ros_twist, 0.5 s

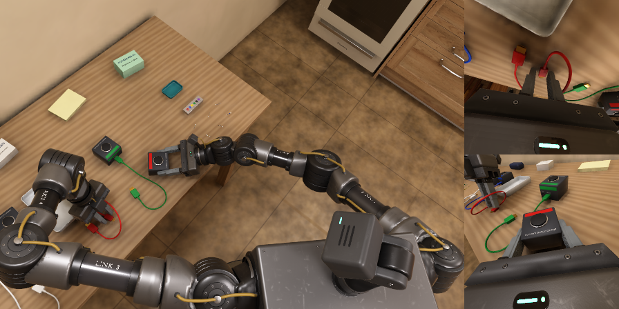R 504 354 28, 0 94 -34, 100 0 0, 65. L 339 525 23, -18 -32 -93, 86 -51 1, 23. Camera -19 357 1172, 42 -19 -89, -12 -98 15

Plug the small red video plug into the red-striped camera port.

right_twist: {linear: {x: 0.000, y: 0.000, z: 0.000}, angular: {x: 0.00, y: 0.00, z: 0.00}}
right_gripper: {position: 0.055}
left_twist: {linear: {x: 0.000, y: -0.001, z: -0.011}, angular: {x: 0.00, y: 0.00, z: 0.00}}
left_gripper: {position: 0.023}
